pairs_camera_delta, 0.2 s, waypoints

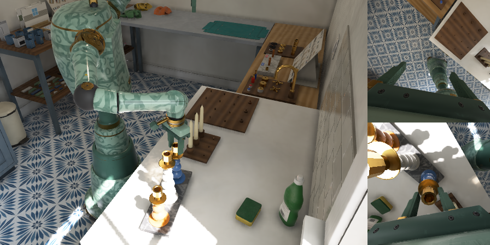R -31 97 1161, -1 81 58, -64 -45 62, 46. L 53 -633 1651, 1 81 58, 2 58 -81, 110. Base. Camera 945, 1 -81 -59

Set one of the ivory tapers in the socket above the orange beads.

R: position x=+1 y=-17 z=-12 rotation rx=+0.0 ry=+0.7 rz=-0.1 grip=-12 | L: position x=+0 y=+0 z=+0 | base forward=+0 left=+0 turn_left=+0.0
